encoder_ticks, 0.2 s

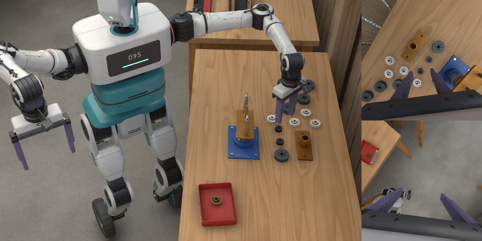R joints -31 138 40 66 127 -104 10, 472 -407 1193, 0 0 -100, 0 -100 0, 128. L joints 96 75 -95 91 -88 91 30, 443 471 928, 0 0 -100, 23 -97 0, 58. Torso joints 346. Camera 1532 -491 2301, -64 31 -70, 45 89 -2
1696,3615,2508,2798,3496,864,2159,128,3144,2901,968,3085,1044,3084,2385,58,346

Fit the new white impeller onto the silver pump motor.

1696,3615,2508,2798,3495,864,2159,128,3119,2954,966,3055,1031,3061,2303,58,346
